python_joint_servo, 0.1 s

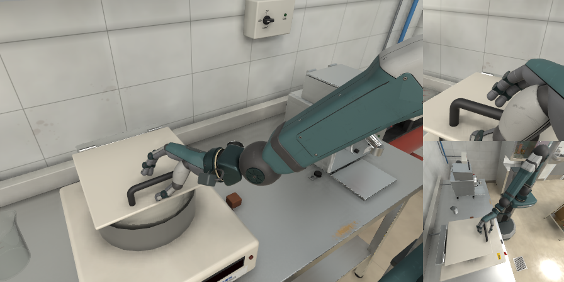R joints 57 11 128 -27 40, 403 -462 314, 64 -26 -72, 0 -94 34, 48, tips 15 15 124, 21 78 125, 4 79 126. Torso joints 653. Camera 525 -39 713, -43 -70 -57, -85 52 1
arm.servo_j([0.989, 0.199, 2.231, -0.479, 0.699])
arm.gripper.move(0.048)
arm.move_thumb(0.015, 0.015, 0.124)
arm.move_index(0.021, 0.078, 0.125)
arm.move_middle(0.004, 0.079, 0.126)
torso.move(0.653)

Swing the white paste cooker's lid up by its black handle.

arm.gripper.move(0.047)
arm.move_thumb(0.015, 0.018, 0.124)
arm.move_index(0.021, 0.076, 0.125)
arm.move_middle(0.004, 0.076, 0.125)
